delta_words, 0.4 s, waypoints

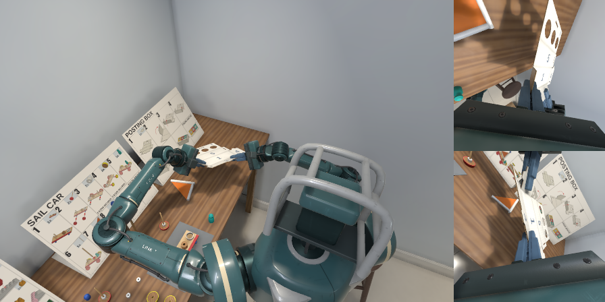R 32 793 770, -84 47 29, -25 -79 56, 1. L -99 785 730, 57 69 44, 39 -71 59, 1. Base. Camera 1730, 0 70 72, 100 0 0

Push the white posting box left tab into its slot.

R right 23 down 1 near 2 tipaway 1 ccw 1 tipright 9 close 1 L right 30 down 13 near 2 tipnear 3 cw 5 tipleft 17 close 1
